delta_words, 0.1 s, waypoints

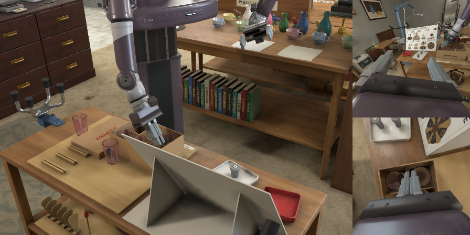R -93 697 1085, 39 86 -32, -66 1 -75, 5. L 278 493 1446, -21 7 -97, -90 37 22, 94. Base. Camera 796, -2 49 87, 100 5 0

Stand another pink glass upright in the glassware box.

R right 0 tipnear 1 tipleft 1 open 10 L right 0 tipaway 0 B500500500
